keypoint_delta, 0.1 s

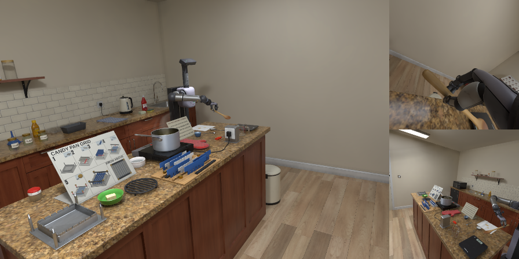R 169 515 2645, 20 95 24, 89 -28 37, 10, tips 11 23 105, 20 45 105, 8 47 105, -9 36 47. Base. Camera 657, -2 26 97, 100 8 0

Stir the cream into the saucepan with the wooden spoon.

R514467461548482530531482512t504530488i497488495m496488493r500500500 B500500500
